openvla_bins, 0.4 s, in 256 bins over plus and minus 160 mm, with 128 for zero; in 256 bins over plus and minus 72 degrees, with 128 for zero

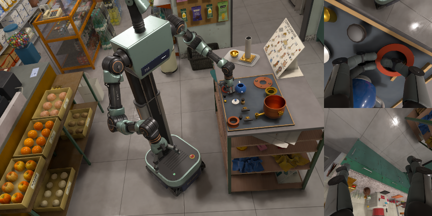R 27 271 1327, 38 78 50, 71 -59 38, 126, tips 0 -75 146, 12 74 147, -12 74 147. L 511 -119 1969, 20 68 70, -35 -62 70, 7, tips 0 14 128, 12 -10 129, -12 -10 130. Base. Camera 2268, -19 -68 -70

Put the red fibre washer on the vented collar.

128 128 128 128 128 128 255 128 128 128 128 128 128 128 128 128 125 119 115 128 128 128 6 128 128 128 128 128 128 128 128 128 128 128 128
